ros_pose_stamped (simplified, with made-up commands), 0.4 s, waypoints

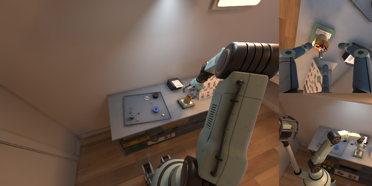R 417 -371 941, 10 -1 -99, 99 -13 10, 83, tips 0 -49 147, 41 23 146, -45 26 146. Base. Camera 48 187 1515, 64 -20 -74, -30 -95 0
pose: {position: {x: 0.4173, y: -0.3706, z: 0.9413}, orientation: {x: 0.750, y: 0.660, z: 0.034, w: 0.038}}
gripper: {position: 0.0825}
thumb: {thumb_x: 0.0000, thumb_y: -0.0487, thumb_z: 0.1469}
index: {index_x: 0.0409, index_y: 0.0235, index_z: 0.1465}
middle: {middle_x: -0.0449, middle_y: 0.0260, middle_z: 0.1464}
base: {forward: 0.0000, left: 0.0000, turn_left: 0.000}

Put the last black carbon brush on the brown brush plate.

pose: {position: {x: 0.4173, y: -0.3706, z: 0.9713}, orientation: {x: 0.750, y: 0.660, z: 0.033, w: 0.036}}
gripper: {position: 0.0809}
thumb: {thumb_x: 0.0000, thumb_y: -0.0490, thumb_z: 0.1471}
index: {index_x: 0.0413, index_y: 0.0237, index_z: 0.1465}
middle: {middle_x: -0.0422, middle_y: 0.0242, middle_z: 0.1466}
base: {forward: -0.0005, left: 0.0005, turn_left: 0.000}
